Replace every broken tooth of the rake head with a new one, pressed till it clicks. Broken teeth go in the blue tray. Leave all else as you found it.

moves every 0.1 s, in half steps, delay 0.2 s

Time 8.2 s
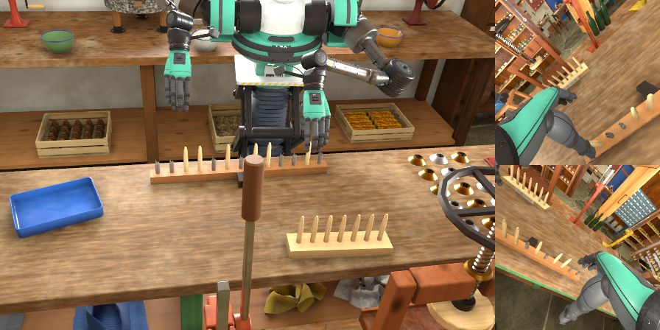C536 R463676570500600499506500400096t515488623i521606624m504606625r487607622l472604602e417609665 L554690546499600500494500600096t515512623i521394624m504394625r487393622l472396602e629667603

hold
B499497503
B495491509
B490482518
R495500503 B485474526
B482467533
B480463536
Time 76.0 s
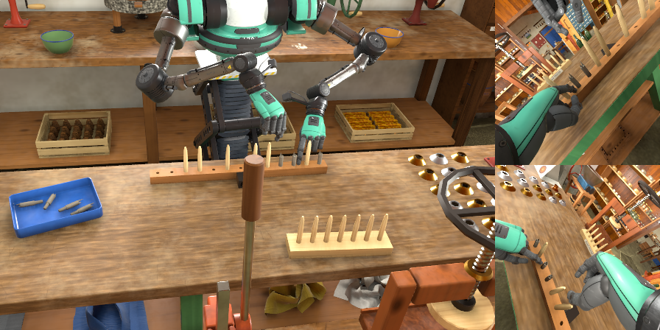C536 R531691549499600499574499433017t515524624i515570625m507543574r490540566l479539560e440677592 L560725572495597476515525596000t532422595i530382617m505460564r490462559l478463555e623670669

R511548502
R502530500
hold
Li496537509
hold
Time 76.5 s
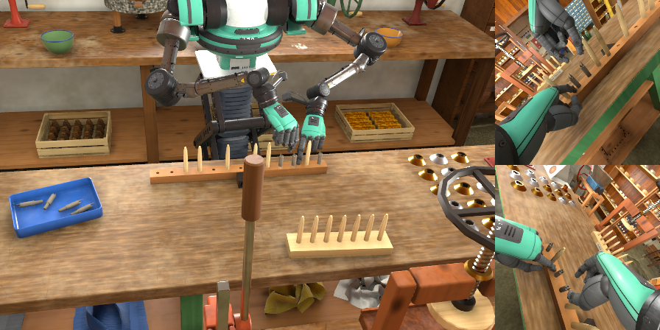C536 R539703552500600500576500435017t515524624i515570625m507543574r490540566l479539560e444681594 L560725572495597476516525596000t532422595i530382617m505460564r490462559l478463555e623670669

hold
hold
hold
R503498495
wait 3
R502514498t500505500i500495500
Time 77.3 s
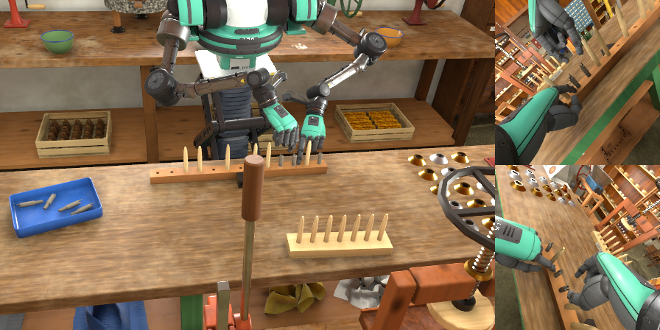C536 R539703552500600500576500435017t515524624i515570625m507543574r490540566l479539560e444681594 L560725572495597476516525596000t532422595i530382617m505460564r490462559l478463555e623670669

R502530498
R500546498t500505500i500495500
R500550498t500504500i500495500
R502544498t499504500i500495500
R502532498t499504500i500494500 Li497537509
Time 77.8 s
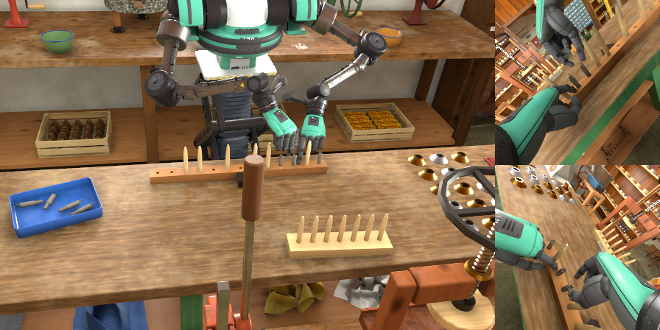C536 R539708552500600500576500435010t515529624i515565626m507543574r490540566l479539560e444683595 L560725572495597476516525596000t532422595i530382617m505460564r490462559l478463555e623670669

R502518498t500504500i501494500
Rt501499500i501494500
Ri501494500
Rt500505499i500497499
Rt500511497i501492496m500500498r500501498l500500498
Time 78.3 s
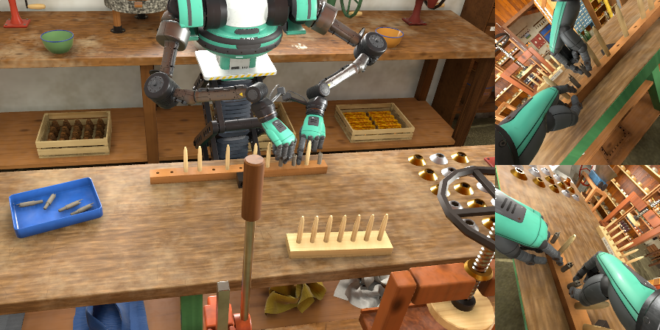C536 R539715552500600500576500435003t515532625i516557626m507543574r490540566l479539560e443686597 L560725572495597476516525596000t532422595i530382617m505460564r490462559l478463555e623670669

Rt501516495i502487494m500500497r500500497
Rt502516495i503486494m500500497r500500497l501500497
Rm500500497r500500497
R502500498m500500497r500500497l501501497 Li498537509
Rm500500497r500500497
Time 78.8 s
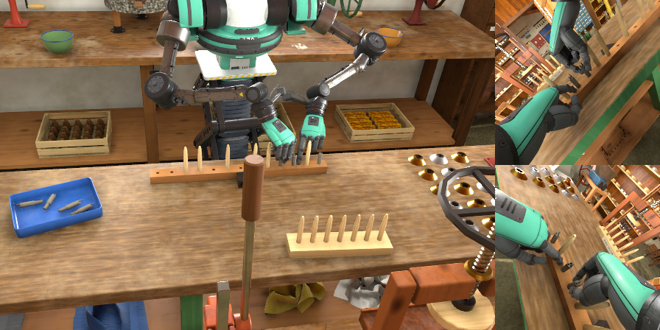C536 R539715552500600500576500435001t515533624i516556625m507543572r490540563l479539558e443686597 L560725572495597476516525596000t532422595i530382617m505460564r490462559l478463555e623670669

Rt502518494i502483493m500500497r500500497l500500498
Rt503527489i504475487m500500497r500501497l500500498
Rt503529488i504473486m500500497l500500498
R502496500m500500497r500501498l500501498
R502492498r500501498
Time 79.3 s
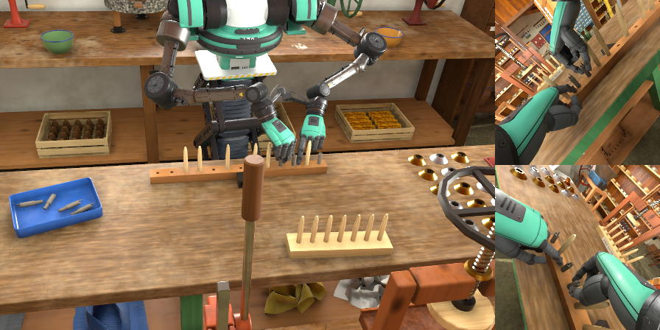C536 R539715552500600500576500435001t515534624i517555625m507543567r490540559l479540554e443686597 L560725572495597476516525596000t532422595i530382617m505460564r490462559l478463555e623670669

R502488498m500501498l500501499 Li497537509
R502486498t504529487r500501499l500501499
R504482497
R502480498
Rm500501499r499501499 Li496537508
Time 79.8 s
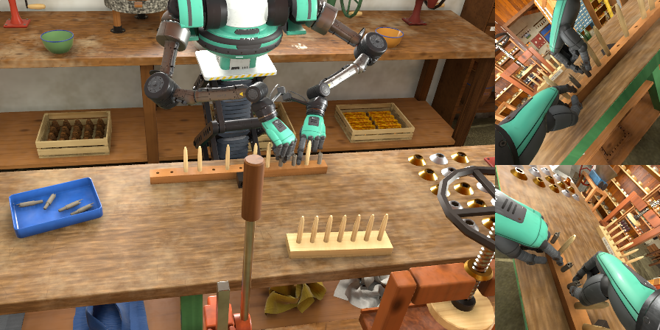C536 R539715552500600500576501435001t515534624i516555625m507544564r490542556l478541551e443685597 L560725572495597476516525596000t532422595i531382617m505460564r490462559l478463555e623670669

hold
hold
Li497536508
hold
R502504500
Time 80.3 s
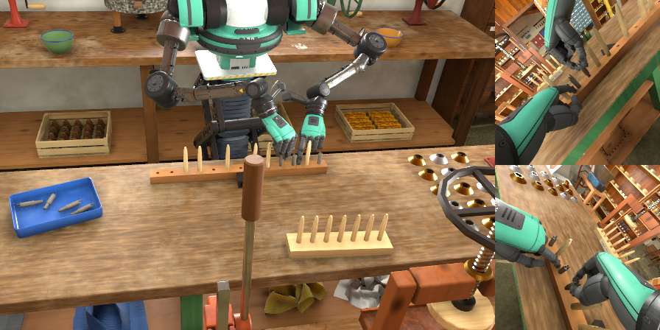C536 R539712552500600500576500435001t514535624i517555625m507546563r490543556l478542551e443685596 L559725572495597476516525596000t532422595i530383618m505460564r490462559l478463555e623670669

R502504500
R502504500
R502504500
Rt506529487
hold
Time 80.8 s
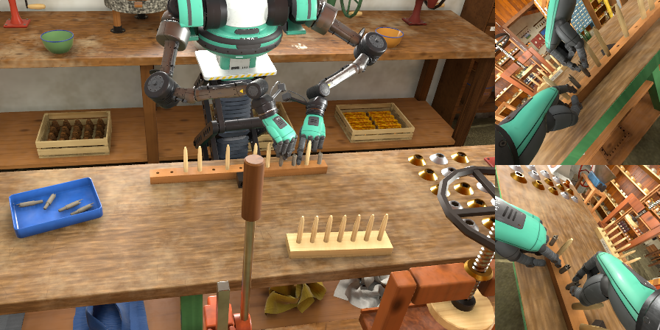C536 R539712552500600500576500435001t514535624i517555625m507546563r490543556l478542551e443685597 L560725572495597476516525596000t532422595i530383618m505460564r490462559l478463555e623670669

hold
Re504510507
Re517530523
Re530546537
R502502498500500500500e539548543
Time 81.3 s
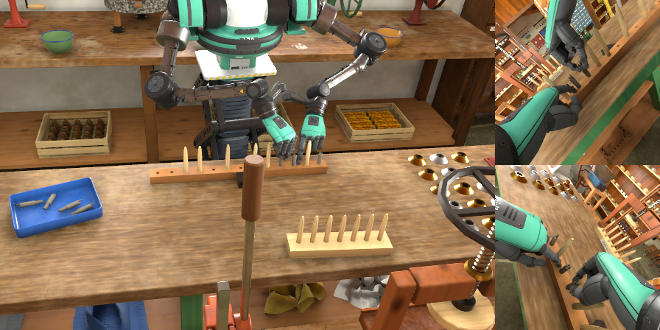C536 R539712552500600500576500435001t515535624i517555625m507546563r490543556l478542551e444686597 L560725572495597476516525596000t532422595i530383618m505460564r490462559l478463555e623670669

Re544546546
Re546540546
Re533526532
hold
hold
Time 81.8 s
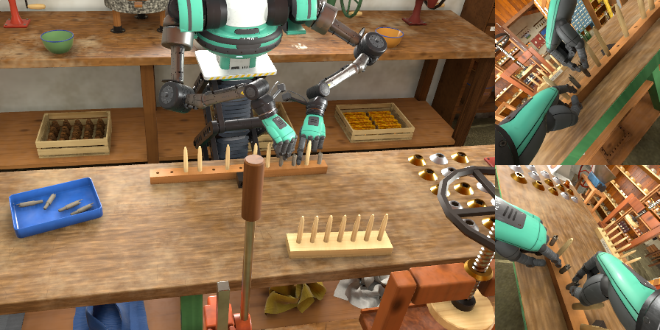C536 R539712552500600500576500435001t515535624i517555625m507546563r490543556l478542551e454697608 L560725572495597476516525596000t532422595i530383618m505460564r490462559l478463555e623670669

R502478498t506526489i504477489e494488483
R502452498t505521492i503482492e491474467
R502424498t504517494i502485494e503466463
R497408496t503514495i501488495e503456456
R482404490t502512496i501490496e490450453
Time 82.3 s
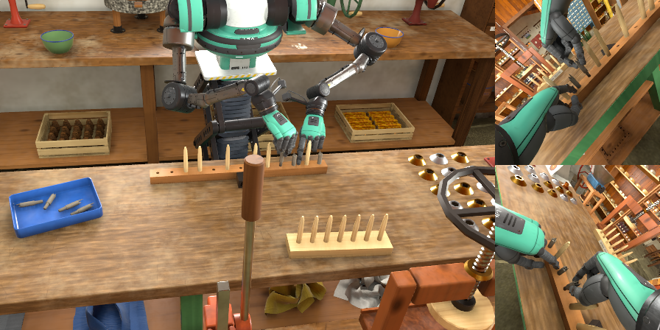C536 R539708552500600500576500435001t516534624i517556625m507546563r490543556l478542551e455696606 L560725572495597476516525596000t532422595i530383618m505460564r490462559l478463555e623670669

R457416478500502500500t502510497i502490497e478458462 L504534511
R430446467496510501500t501509497i501491497 L504516509
R410478461492518500500t500508498 L504494507e505482483
R401496457492520500500i501492498 L506470519e511470494
R399500455492518500500t500507498 L511452532i496528504
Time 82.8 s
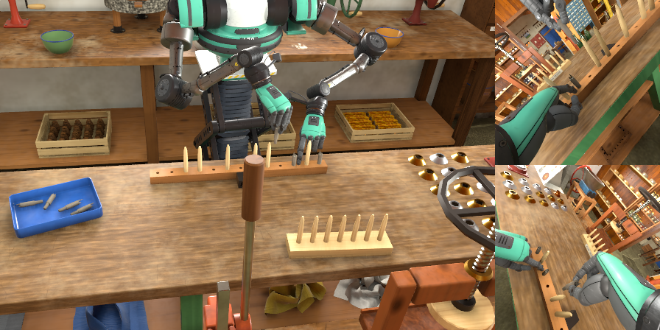C536 R530686549500600498574499433002t517535624i516557626m507546563r490543556l478542551e451686597 L560724572495597477516524596000t532422595i530386619m505460564r490462559l478463555e623670669

R399500457492516502500 L530454545i498511502
R398502460492514502500m500499501 L549466549i500490500
R397502458492516500500r500500501 L553486538i501483498
R397500458492516500500t500507498 L543496520i501484497
R399502455494516501500 L524502505i501488497
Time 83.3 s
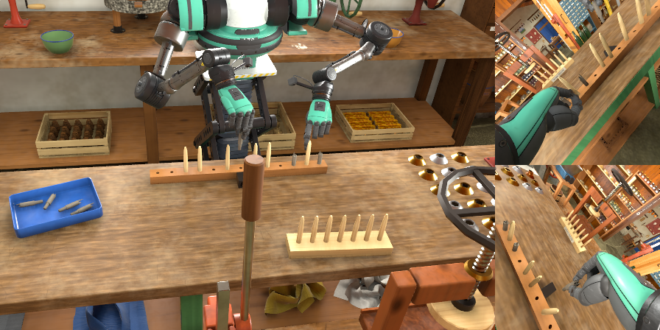C536 R503685538500600491562493422002t516534624i516557626m507545563r490543556l478542551e433688602 L566714580497598482516518597000t532423596i527413626m505460564r490462559l478463555e628660676

R399502455494516501500l500500501 L508502500i501489497
R397502456492516500500m500500501
R397502458492516500500
R397502458492516500500
R397500458492516500500
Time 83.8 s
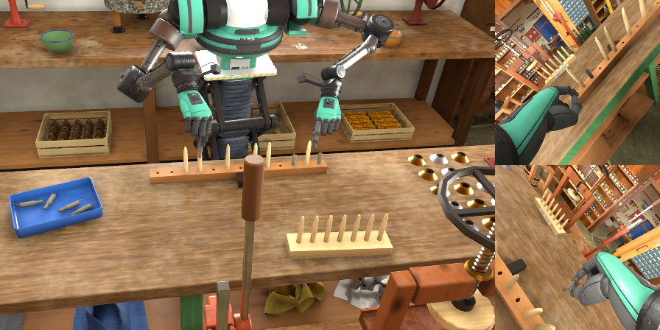C536 R476685526498599484550487414002t516534624i516557626m507544563r490543557l478542552e418686609 L572714583497598483516517597000t532422595i529391622m505460564r490462559l478463555e629657681

R399500457492516502500 L500500500
R399500457492518502500
R397500458492518500500
R397502458492516500500
R399500457490516500500
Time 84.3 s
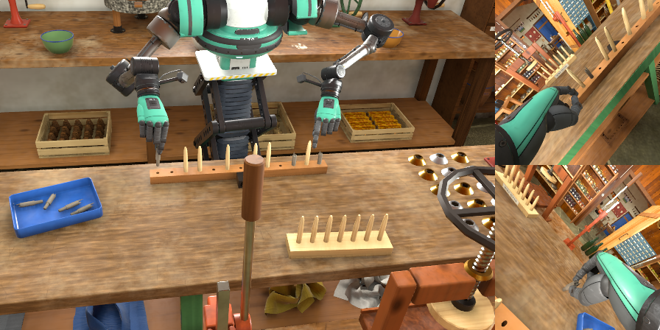C536 R448685515495597478537481409002t516534624i516557626m507544564r490543557l478542552e409684614 L572714583497599483516517597000t532422595i529390622m505460564r490462559l478463555e629657681

R399500457490516500500
R397500458492516500500t499506498
R397500458492518500500
R398502462488522500500
R399500466486526501500
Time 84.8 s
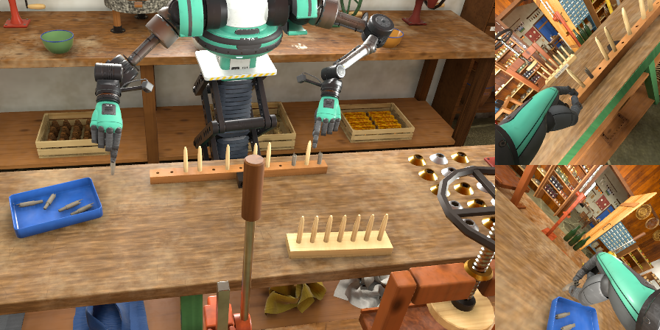C536 R420685504493595471523473406002t516534624i516557626m507544564r490543557l478542552e404681616 L572714583497598483516517597000t532422595i529390621m505460564r490462559l478463555e629657681

R397500474490522500500
R395500485492516502500
R400510510490516502500
R415526534490518500500
R444558536494514499500
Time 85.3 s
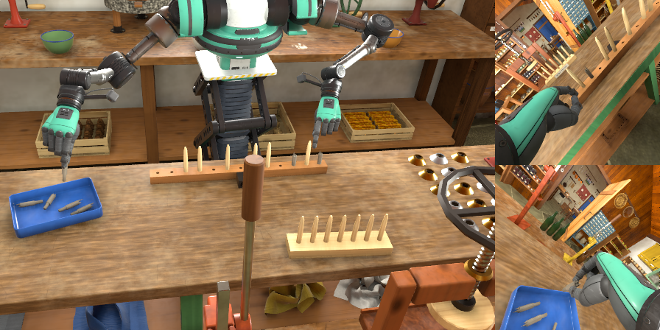C536 R392686497487593465506465406002t515534624i516557626m507544564r490543557l478542552e403678615 L572714583497599483516517597000t532422595i529390621m505460564r490462559l478463555e629657681

R473590526496508501500
R488606513
R497600505
R500578502
R500554502
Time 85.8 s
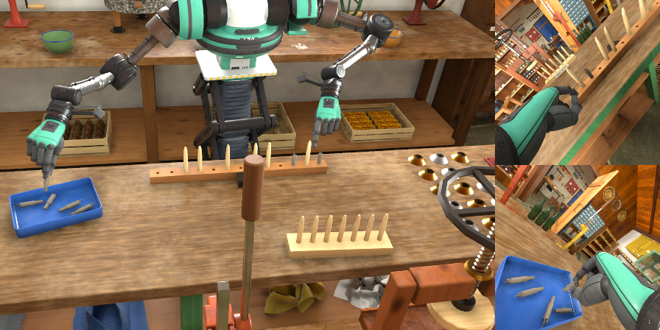C536 R379703504483591461497460408002t515534624i516557626m507544564r490543557l478542552e402686626 L572714583497599483516517597000t532422595i529390622m505460564r490462559l478463555e629657681

R500526500
R500508500
hold
hold
hold
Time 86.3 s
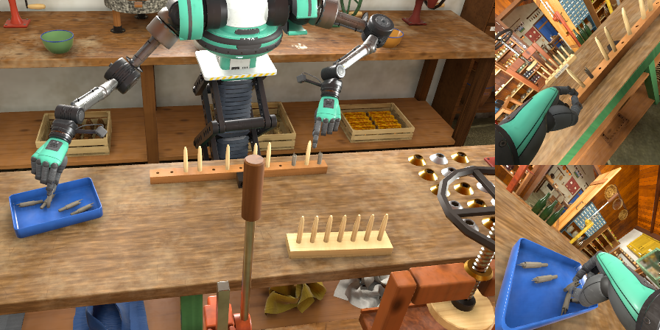C536 R379715504483590461497460408002t515534624i516557626m507544564r490543557l478542552e404689627 L572714583497598483516517597000t532422595i529390622m505460564r490462559l478463555e629657681

hold
hold
R500498500
R498496500
hold
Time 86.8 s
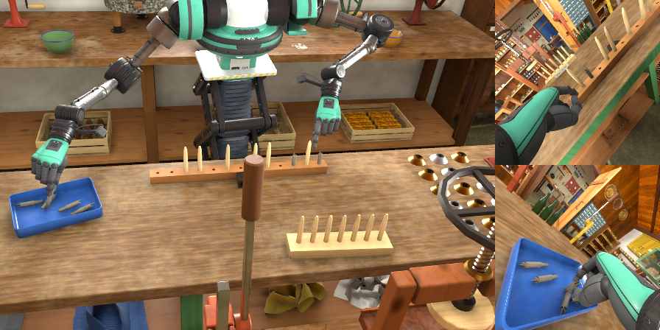C536 R379715504483591461497460408002t514534624i516557626m507544564r490543557l478542552e404689627 L572714583497599483516517597000t532422595i529390621m505460564r490462559l478463555e629657681

hold
hold
Rt501504499i501496499 L496510480
Rt500501500i500499500 L494522460
Rt500499500i500501500 L492532453
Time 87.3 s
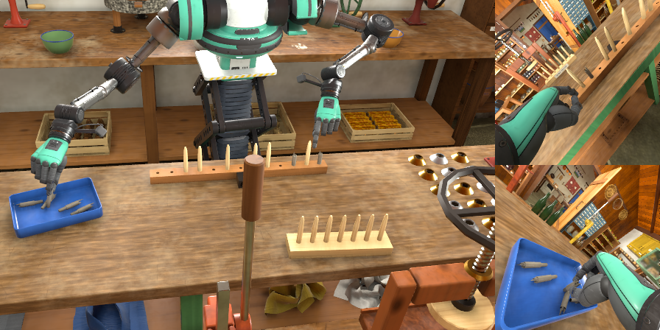C536 R378715504483591461497460408002t514534624i516557626m507544564r490543557l478542552e404689627 L572714582497598483516517597000t532422595i529390621m505460564r490462559l478463555e629657681

R500496498502500500500t500498500i500501500 L493536458
R500476500504494499500t500498500i500502500 L496532478
R500452500506486501500t500497500i499503500 L499524496
R502422500510478500500t500493500i499510499m500499503r500499502l501499502 L501518506
R505404495513474501500t500492500i499510499m500499505r500497504l500499503 L502524508
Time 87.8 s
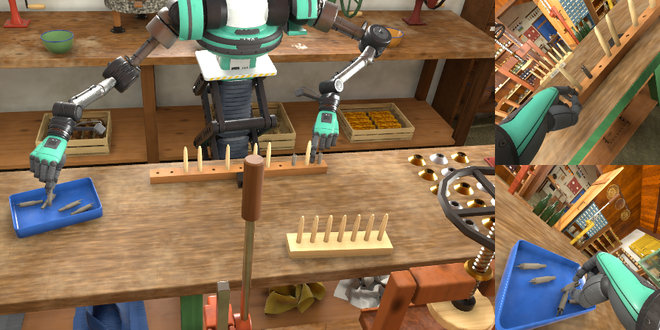C536 R378712504484591463500462407006t514531624i516559626m507545564r490543557l478542552e403687626 L570722573497599483516517597000t532422595i529389621m505460564r490462559l478463555e626664672

R523410481515472501500t501496500m500500504r500498507l501498505 L504528507i500504501
R545430470514472499500m500500502 L504532507
R576460474510480500500m499500502r500500504l500500503 L504538507i501506503
R601486485506486501500l500500502 L502540508i500511505
R613502501506488501500m500500502r500500502 L502538508i500514506
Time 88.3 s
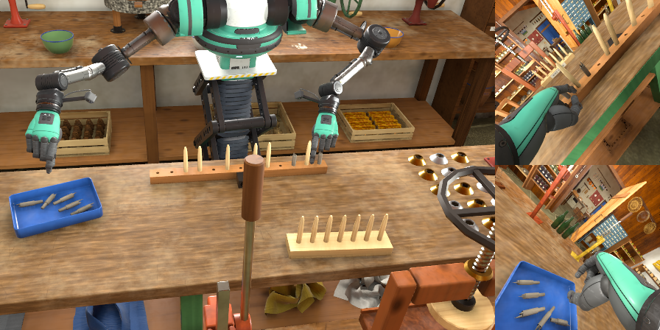C536 R385691500492595470521473406017t515524624i515569625m507544569r490540564l478539557e398673617 L570725574496598479516521596000t532422595i529381617m505460564r490462559l478463555e626665674

R611502514508486498500m500500502 Li500517508
R609504524508484498500m500500502l501500501 Li500520509
R608504531508484500500m500500502 Li500522510
R607502535508484500500m500500502 Li500523510
R605500535508486498500m500500502e515518501 Li500524510
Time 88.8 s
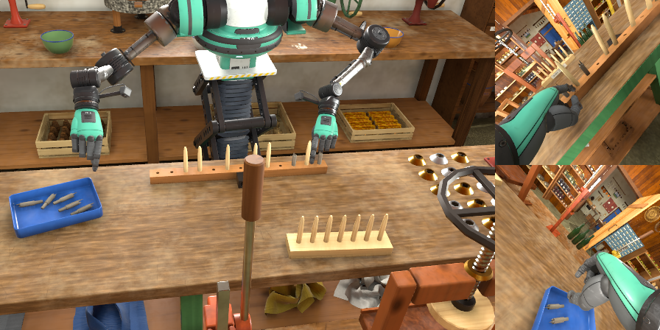C536 R414690504494597475533478408017t515525624i515570625m506543572r490540566l478539559e401676615 L570726575495597476516524596000t532422595i529377615m505460564r490462559l478463555e626666676

R605502535508488498500 Li500524510
R605502535508488500500 Li500526510
R608502537506488501500 Li500527510
R606502537506488499500 Li500527510
R606502537508488498500 Li500529510
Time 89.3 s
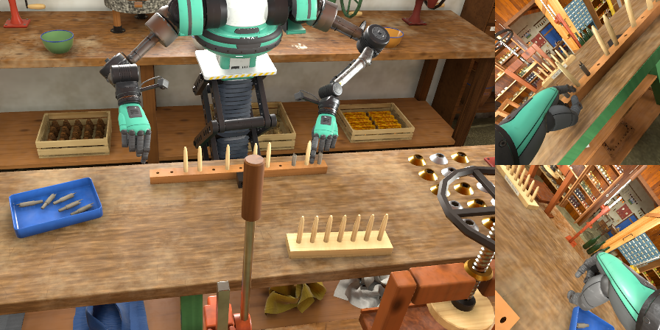C536 R442690514496598481544484412017t515525624i515570625m506543574r490540566l479539559e404680616 L570725575495597476516525596000t532422595i529379617m505460564r490462559l478463555e626665676

R605502535508488500500 Li500527509
R607502535506488501500 Li499529509
R605502535506488499500 Li499530509
R606500537506488499500 Li499531509
R606500537506488501500 Li499532509
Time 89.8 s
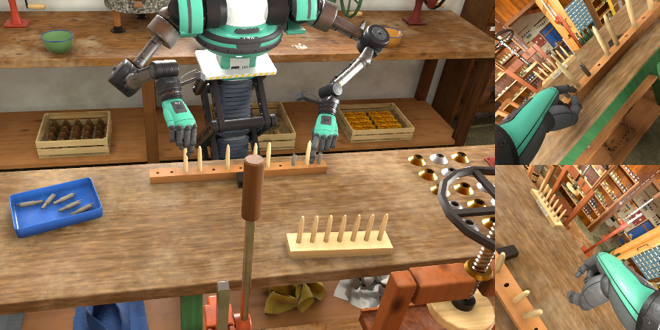C536 R471690525498599485553488416017t515525624i515570625m506543574r490540566l479539559e412683611 L570725574495597476516525596000t532422595i530381617m505460564r490462559l478463555e626665676

R606502537506488501500 Li499534508
R608502537506488501500 Li498534508
R608500537506488499500 Li498535508
R606500537506488499500 Li498536508
R606500537508488500500
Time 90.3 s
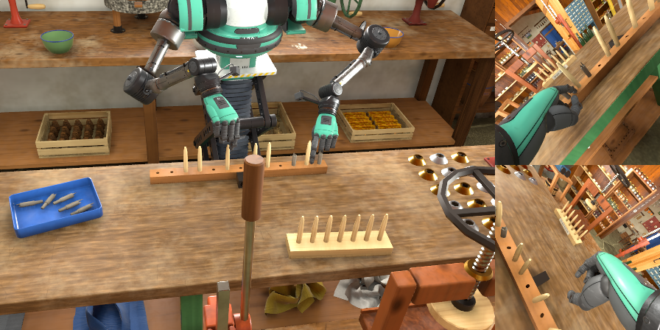C536 R499690535499600490562493422017t515525624i515570625m506543574r490540566l479539559e425686604 L570725574495597475516525596000t532422595i530384618m505460564r490462559l478463555e626665676

R606502537506488501500
R606502537506488501500
R606502537506488499500
R608500537506488499500
R603506536506490499500
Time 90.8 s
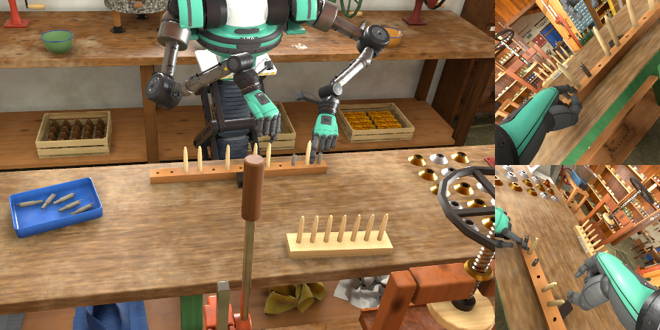C536 R527690546500600496570497429017t515525624i515570625m506543574r490540566l479539559e444686598 L570725574495597475516525596000t532422595i530384618m505460564r490462559l478463555e626666676

R586530529506492499500e548494496
R562556522504494499500e518500500
R531560510e499508506
R510550500
R500530498
